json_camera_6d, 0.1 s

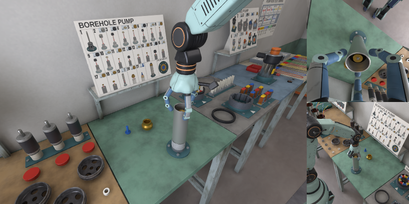R 104 29 543, 3 83 55, -79 36 -50, 62, tips 0 -39 146, 34 20 147, -34 19 147. Base. Camera 1336, -3 -84 -55
{"arm": {"position": [0.104, 0.029, 0.543], "rotation": [0.612, 0.422, -0.669, -0.790, 0.356, -0.499], "gripper": 0.062, "thumb": [0.000, -0.039, 0.146], "index": [0.034, 0.020, 0.147], "middle": [-0.034, 0.019, 0.147]}, "base": [0.000, 0.000, 0.000]}

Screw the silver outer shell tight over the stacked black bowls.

{"arm": {"position": [0.104, 0.029, 0.543], "rotation": [0.893, 0.223, -0.392, -0.449, 0.506, -0.736], "gripper": 0.061, "thumb": [0.000, -0.039, 0.146], "index": [0.033, 0.020, 0.146], "middle": [-0.034, 0.019, 0.147]}, "base": [0.000, 0.000, 0.000]}
